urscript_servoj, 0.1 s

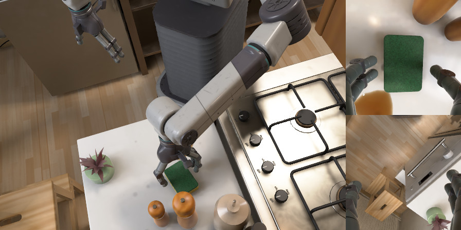R joints 129 29 -89 104 114 -97 -14, 563 -60 205, 0 0 -100, 0 100 0, 126, tips 0 -75 146, 12 74 147, -12 74 147. L joints -52 146 52 64 -78 71 -5, 759 314 45, 22 19 -96, 85 -51 9, 82, tips 0 51 145, 12 -48 146, -12 -48 146. Torso joints 152. Camera 1008 533 951, -39 -32 -86, -48 87 -10
servoj([2.2540, 0.5065, -1.5531, 1.8066, 1.9873, -1.6984, -0.2405]) # right
rq_move(0) # right
set_thumb([0.000, -0.075, 0.146]) # right
set_index([0.012, 0.074, 0.147]) # right
set_middle([-0.012, 0.074, 0.147]) # right
servoj([-0.9076, 2.5502, 0.9100, 1.1137, -1.3530, 1.2346, -0.0933]) # left
rq_move(90) # left
set_thumb([0.000, 0.051, 0.145]) # left
set_index([0.012, -0.048, 0.146]) # left
set_middle([-0.012, -0.048, 0.146]) # left
set_torso([0.152])

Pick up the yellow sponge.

servoj([2.2502, 0.5075, -1.5556, 1.8087, 1.9855, -1.6955, -0.2406]) # right
servoj([-0.9436, 2.5465, 0.9289, 1.1014, -1.3756, 1.2205, -0.0935]) # left
rq_move(117) # left
set_thumb([0.000, 0.047, 0.145]) # left
set_index([0.012, -0.036, 0.146]) # left
set_middle([-0.012, -0.036, 0.146]) # left
set_torso([0.153])
